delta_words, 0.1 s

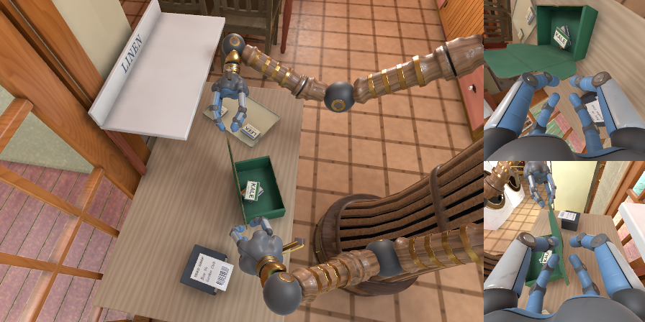R -72 753 547, -8 44 -90, -71 61 36, 36, tips 0 -28 178, 28 0 179, 0 28 179, -28 0 179. L -3 839 198, -24 74 62, 86 46 -22, 35, tips 0 28 179, 27 0 179, 0 -28 179, -28 0 179. Base. Camera 1079, -3 88 48, 100 3 0

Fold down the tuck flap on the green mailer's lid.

R right 1 down 2 near 3 ccw 1 close 1t500500500i499500500m500499500r502500500 L left 1 down 4 away 3 close 1t500499500i499500500m500501500r501500500 B500500500
